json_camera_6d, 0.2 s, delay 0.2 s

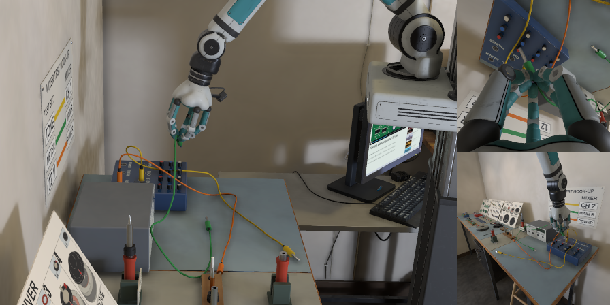R -127 -46 1948, -33 89 30, -22 24 -95, 10, tips 0 -13 144, 11 -4 143, 9 9 145, -9 9 145, -11 -4 144. Camera 853, 5 -93 -36
{"arm": {"position": [-0.127, -0.046, 1.948], "rotation": [0.918, 0.379, -0.116, -0.218, 0.238, -0.946], "gripper": 0.010, "thumb": [0.000, -0.013, 0.144], "index": [0.011, -0.004, 0.143], "middle": [0.009, 0.009, 0.145], "ring": [-0.009, 0.009, 0.145], "little": [-0.011, -0.004, 0.144]}}

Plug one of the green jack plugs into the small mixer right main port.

{"arm": {"position": [-0.153, -0.067, 1.986], "rotation": [0.871, 0.421, -0.254, -0.278, -0.005, -0.961], "gripper": 0.000, "thumb": [0.000, -0.013, 0.144], "index": [0.009, -0.003, 0.142], "middle": [0.005, 0.007, 0.142], "ring": [-0.005, 0.007, 0.143], "little": [-0.010, -0.003, 0.143]}}
